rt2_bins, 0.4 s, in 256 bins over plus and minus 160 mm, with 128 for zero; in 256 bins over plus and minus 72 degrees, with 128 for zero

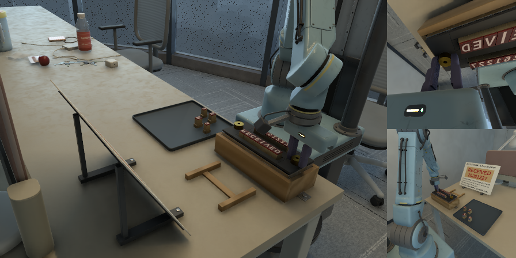R 397 287 833, -1 0 -100, -11 -99 0, 22. Camera 930 608 1211, -54 -69 -49, -80 59 5

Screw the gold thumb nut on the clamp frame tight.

0 122 132 127 128 128 44 206
